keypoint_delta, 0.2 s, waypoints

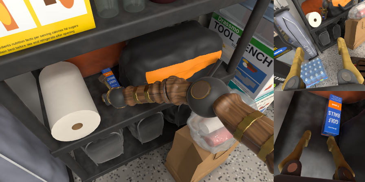R -141 661 508, -29 73 62, 90 0 43, 51. L -143 567 -244, -11 18 98, 99 9 10, 100. Camera 696, -3 78 62, 100 4 0

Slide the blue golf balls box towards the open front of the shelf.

R504483492539481540468481501 L500500500500499499500499499
